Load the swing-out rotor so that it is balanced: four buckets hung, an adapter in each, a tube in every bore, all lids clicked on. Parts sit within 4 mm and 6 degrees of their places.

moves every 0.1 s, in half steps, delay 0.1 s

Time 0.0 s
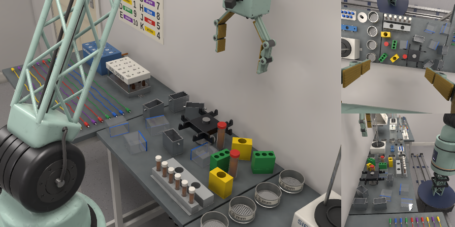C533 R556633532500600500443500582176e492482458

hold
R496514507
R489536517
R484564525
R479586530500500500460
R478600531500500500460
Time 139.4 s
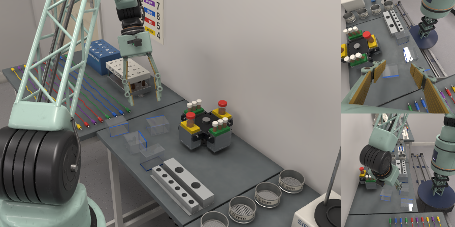C533 R475690573519585451402512484088e451535531

R396528511469470506500
R403546510472472505500
R424562508477478504500
R455568503486488501500
R481558501495496502500
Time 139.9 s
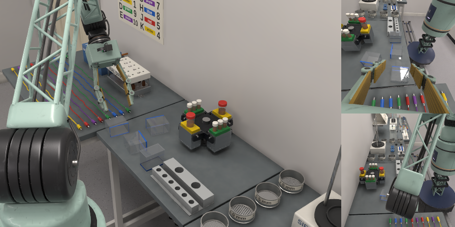C533 R450699576531572438410502457088e429557543

R496532500
hold
hold
hold
R502516501
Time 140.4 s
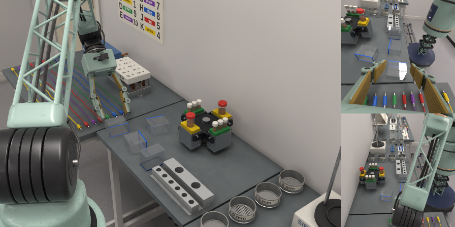C533 R447707576532570436410500455088e427564546

R503528499501500503500
R503540499
R500542500
R499544502
R500538500503500499479
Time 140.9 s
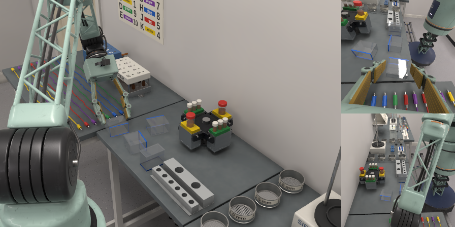C533 R448714576531571436410499456088e427569548

R501524498
hold
hold
hold
R500498500500500500500
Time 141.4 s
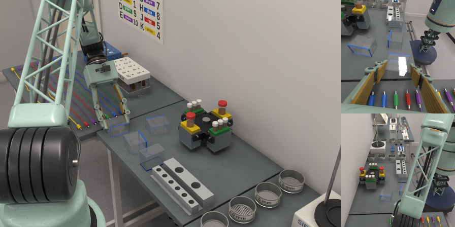C533 R448719576531571437410500456075e427573549

R500494500
R499466502
R500434500
R500404500502500501500
R504396500503502502500
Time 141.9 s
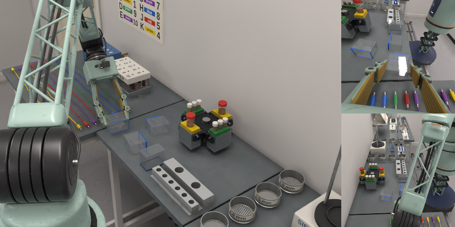C533 R448713576531571437410500456075e427567547

R519400499510510508500
R534410496518516512500
R555430492530526521500
R571448491539536524500
R585466490544542524500
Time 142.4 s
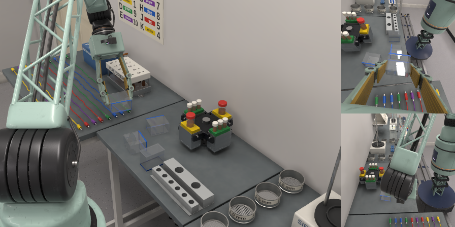C533 R454689575520582446407499464075e438539535

R590474490545546522500
R593480490548546517500
R593480490547546510500
R593478490546548503500
R597476490545548497500
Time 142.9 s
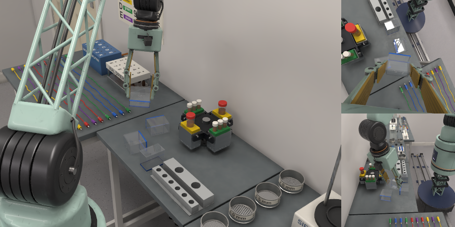C533 R477683573488597481401488500075e467513512

R600476489543548492500
R603476488542550487500
R606476486537550479500
R609476485533548473500
R608476487531546469500
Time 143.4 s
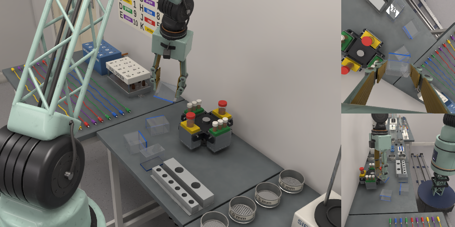C533 R503677570496597523409486539075e480497490

R606478486529544468500
R607482484529542468500
R609490476528540465500
R611492486526540462500
R604500485518540460500
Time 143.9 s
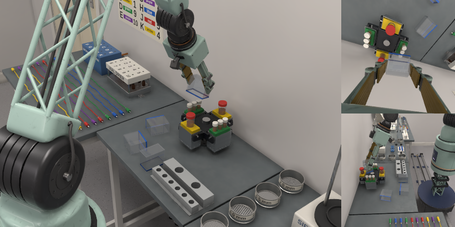C533 R531670567531584544427491568075e482493483

R582526488509532466500
R547550494501520478500
R516546500
R502526505
hold
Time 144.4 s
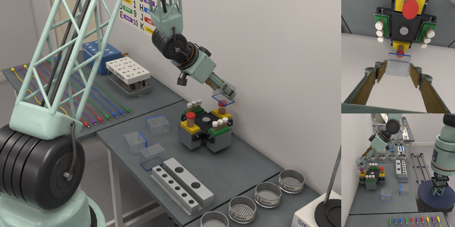C533 R550676564558571541443499582075e485504496

hold
hold
hold
R501510503
R500522504499500502500
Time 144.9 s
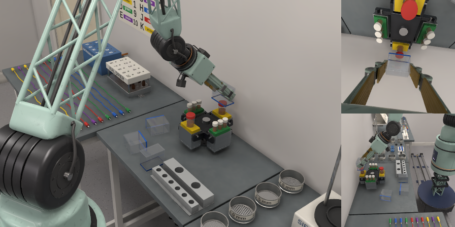C533 R549677565558571540443500582075e485505497

R500538504
R499548502
R500552500
R501548498
R500538500
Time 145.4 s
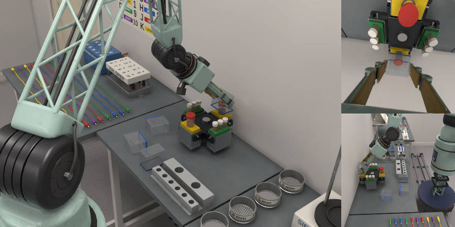C533 R549687565557571540443500582075e488512503

R500528500
R498514499
hold
R498502499
hold
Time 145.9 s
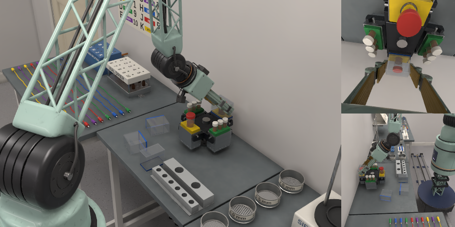C533 R549692565558571540443500582075e490517508

hold
hold
hold
R500508500
R502514501
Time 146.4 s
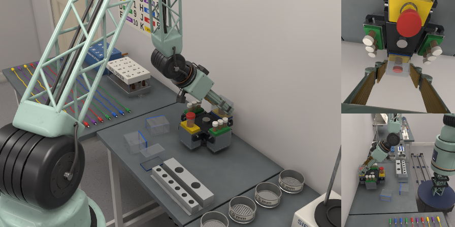C533 R549692565558571540443500582075e490517508

R503520502
R505524503
hold
hold
R502516501
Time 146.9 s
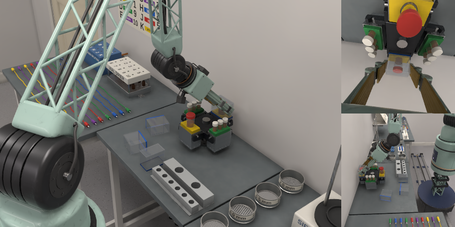C533 R549693565558571540443500582075e490518508

R500508500
R498500499
R498492499
hold
hold
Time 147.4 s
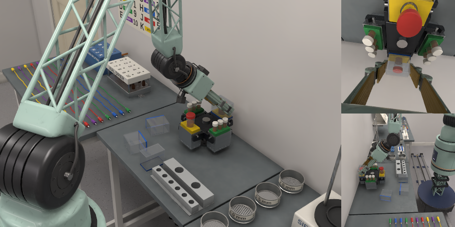C533 R549693565558571540443500582075e490517508

hold
hold
R498500499
R498504499499500502511
R498504499
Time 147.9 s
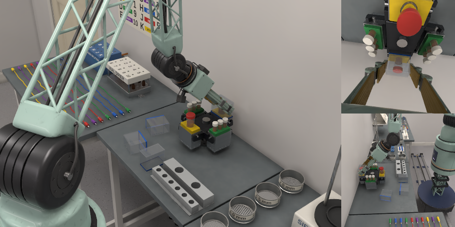C533 R549692565558571540443500582075e490517507

hold
hold
hold
hold
R500496500
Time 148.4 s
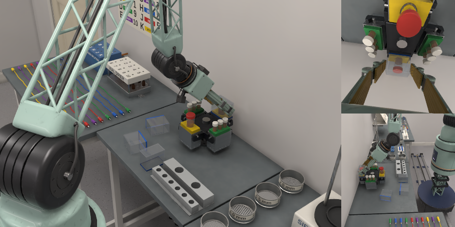C533 R549693565557571540443500582086e490517507

R500468500
R498436499
R490410492503500502500
R480408487508500507500
R455434470508498518500
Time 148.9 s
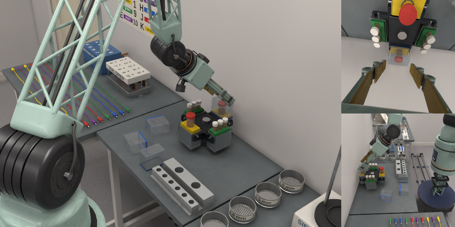C533 R548679564557571541443498582086e486508500

R430470452506496531470
R417504443501496535500
R415522439498496537500
R412532440490498538500
R413532438487498536500
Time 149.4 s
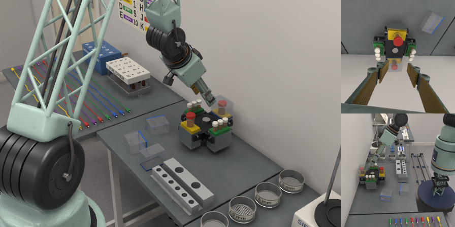C533 R529675551536582544444481581059e483494484

R410532439482498533500
R411534437477496529500
R412532440475496525500
R411530442472494521500
R412532440469494519500
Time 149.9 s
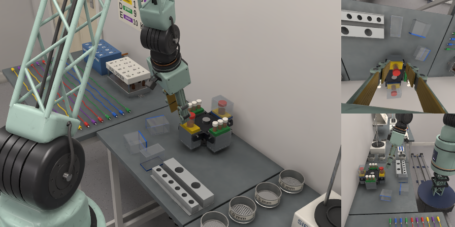C533 R507683535516594530447483583056e480490480

R411536442469494519500
R419552448468494517500
R430568457469494515500
R455574473475496511500
R478566486482498508500
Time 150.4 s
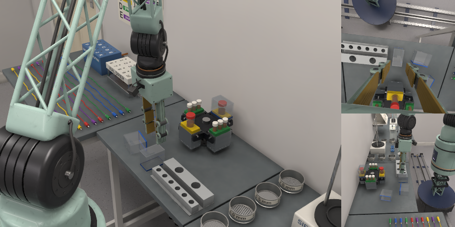C533 R488696521503600506444497583056e476495489

R493540496
R498516499
hold
hold
R500508500499500502500
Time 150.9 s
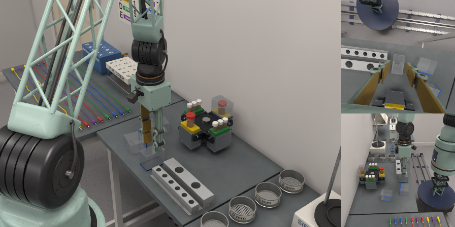C533 R487702520500600500444500583056e478502497

R498516499501500503500
R499528502
R500534500
R500536500
R500534500500500500479
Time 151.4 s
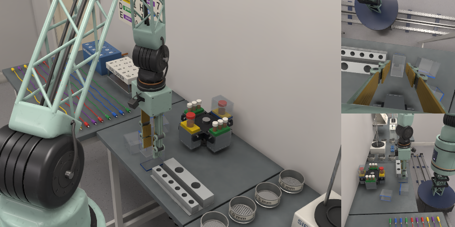C533 R487709520499600500444499583056e480507501

R500518500
R500508500
hold
hold
hold
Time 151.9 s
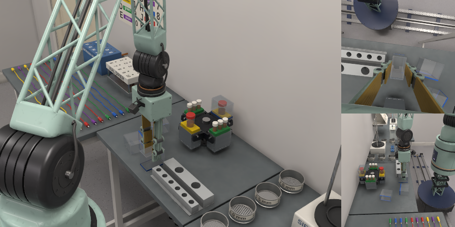C533 R487712520499600500444499583043e482511505

R500494500
R500464500
R500430500
R502402501500506500500
R510396508499512502500
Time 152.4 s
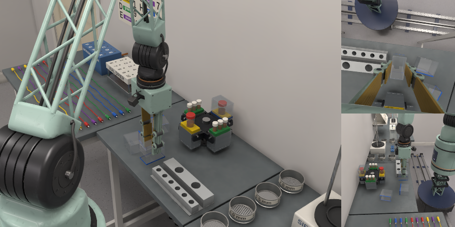C533 R487703520499600501444499583043e479505499

R523404517497530501500
R539420529497550501500
R550444534497562501500
R553460536500566500500
R552470538501566498500
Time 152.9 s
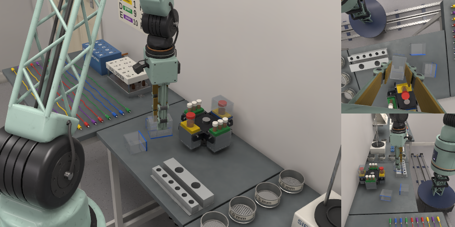C533 R495682526499600500479500598043e476490482

R552472538499566497500
R553472536499566497500
R550472537501566498500
R550470537501566498500
R551470535501566498500
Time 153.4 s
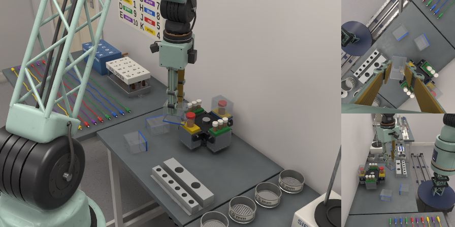C533 R508674536499600500538501592043e480490480

R551472535499566497500
R550478534499564497500
R539504529502550497500
R526532519502532497500
R510532508502514497500
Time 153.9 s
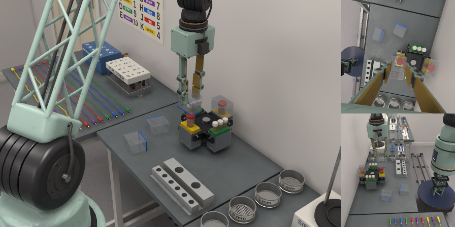C533 R520671545499600499580501560043e485492481

R501514503501504498500
hold
hold
R500510500502500501500
R502520501
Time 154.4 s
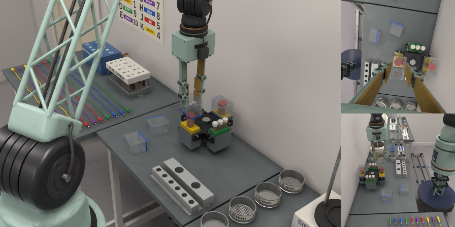C533 R520674545500600500582500557043e486495483

R502536501503500502500
R500544500502500501500
R500550500
R500548500
R500542500
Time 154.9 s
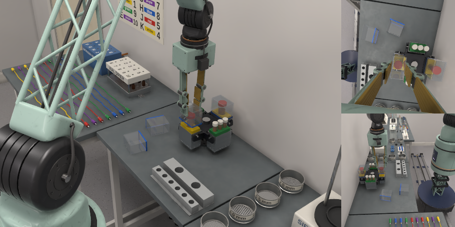C533 R520684545499600501582500557043e490499488

R500528500
R500514500
hold
R500500500
hold
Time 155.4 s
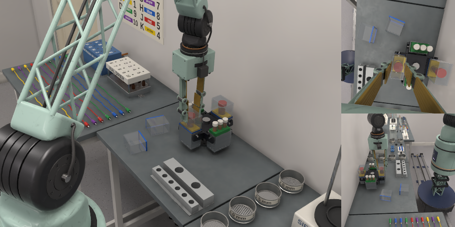C533 R521689546499600501582500557043e492503492

hold
hold
hold
hold
hold
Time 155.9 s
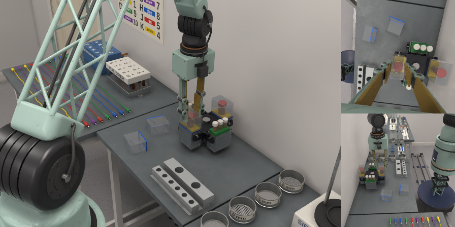C533 R521689546499600501582500557043e492503492

hold
R500508500
R500516500
R500524500
R500528500
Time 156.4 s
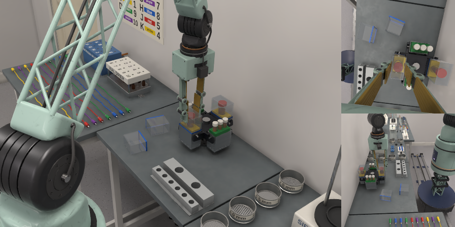C533 R520690546500600501582500557043e492504492

R500528500
R500526500
R500518500
R500508500
R500500500
R500492500
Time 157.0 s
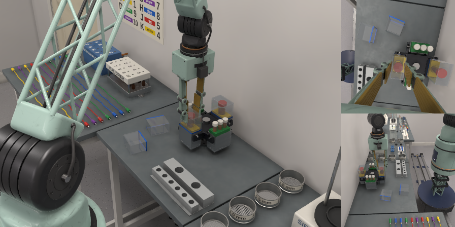C533 R520690546499600501582500557043e492504492

R500490500
hold
hold
hold
R500502500
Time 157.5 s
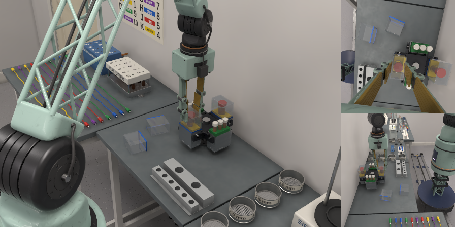C533 R520689546499600501582500557043e492503491

R500506500500500500511
hold
hold
hold
hold
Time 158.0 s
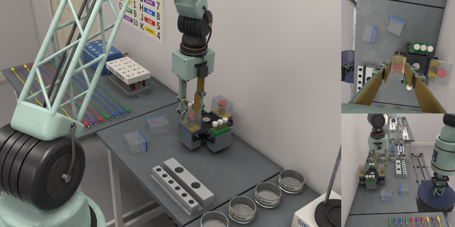C533 R520690546499600501582500557054e492503492

hold
R500494500
R500466500
R497434501504498497500
R482414499515492497500
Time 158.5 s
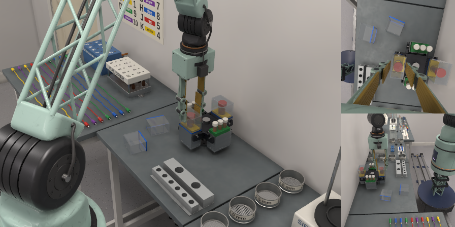C533 R520687546499600501582500557054e491502490

R464420498525486496534
R449456497525480491500
R441494499520474488500
R436520501517470486500
R426528498515464476500
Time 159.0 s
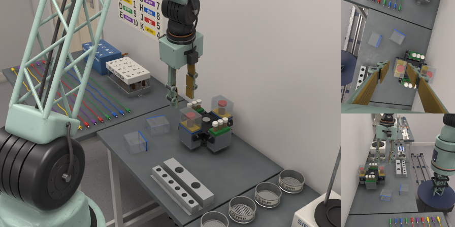C533 R511673545505598519573484567070e480488476

R413534495513456468500
R413536500508454465500
R426530498503458465500
R435526498499460465500
R439526498494462465500
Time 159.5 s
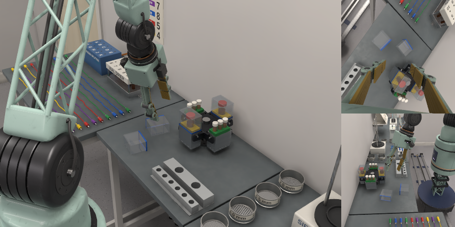C533 R491681544521592533537461584088e464489485

R445524499489464462500
R447522496485464457500
R449522497481464455500
R452526496480466454500
R454530497477468455500
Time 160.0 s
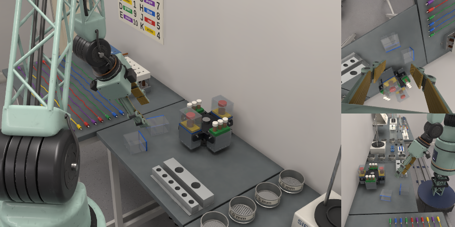C533 R477687543541584536492464593088e442498500

R457544499474470456500
R462560499471474457500
R470572500475480466500
R482574499482488479500
R494558499490496490500
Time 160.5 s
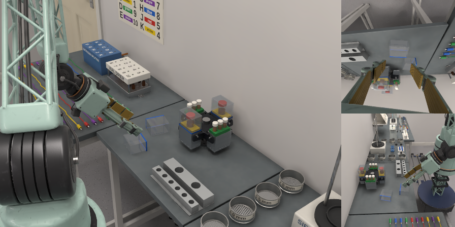C533 R466699543562572532460494591088e414520519

R498532499
hold
hold
R499500502
hold
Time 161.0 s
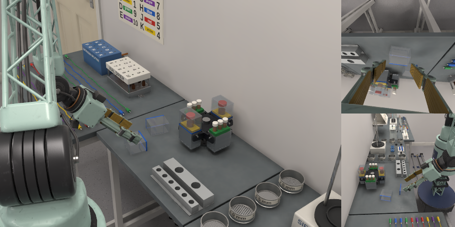C533 R466707542565570529458501591088e409530525

hold
R500512500502498501500
R501526503
R501538503
R499540502
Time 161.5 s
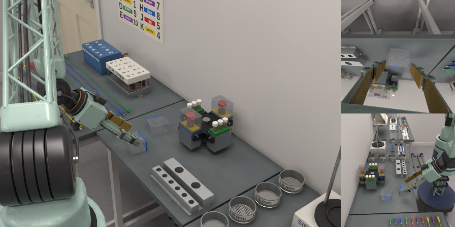C533 R466710543564571531457500590088e410532527

R499542497
R501538498499498502479
R500524500
R500508500
hold
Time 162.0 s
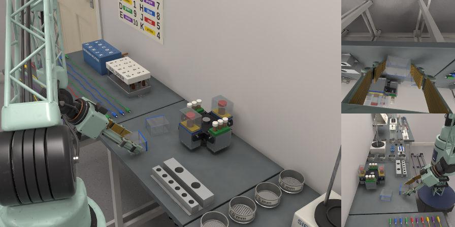C533 R466719543564571531457500590083e409542533

hold
hold
R500496500
R500470500
R500438500500500500490
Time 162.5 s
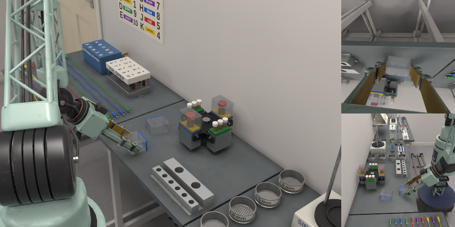C533 R466718543563571531457500590075e409542533

R500408500
R500396500502502501500
R504390500505504503500
R512392500509508505500
R530408499512516516500
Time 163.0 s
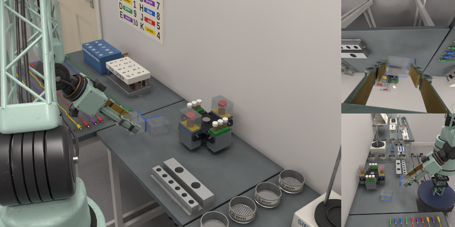C533 R466694543562572532458496590075e413518517

R548426497515526527500
R562448495515530536500
R564466496514530537500
R564478496512532536500
R564484496510532535500
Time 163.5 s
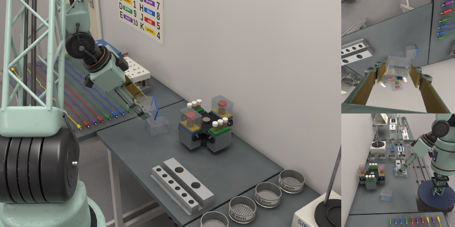C533 R479679542548583527484478596075e436494495

R565484495510530535500
R566484496512528536500
R565484495513528535500
R565482495514528533500
R565482495514526533500
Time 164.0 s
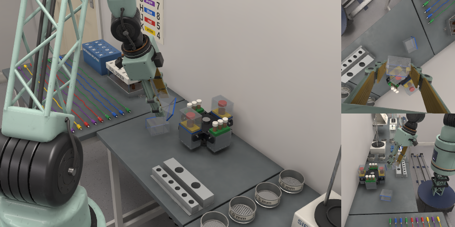C533 R496675541526593525518470593075e460486481

R566482496513526535500
R566482496513526535500
R568482497514526533500
R572478501516524534500
R569482495515522536500
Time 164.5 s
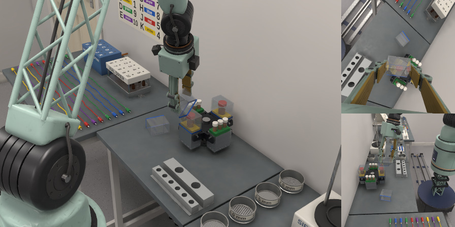C533 R513671539503595532549471582075e481484469

R575478501517522535500
R574480498517522535500
R577482497518522537500
R580484496521520541500
R584486496522518542500
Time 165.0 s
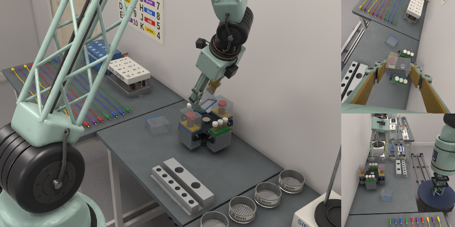C533 R532666539480587546572481567075e504489461

R580510496522516539500
R565546497516512537500
R546572500510510528500
R522576501505506516500
R504560500
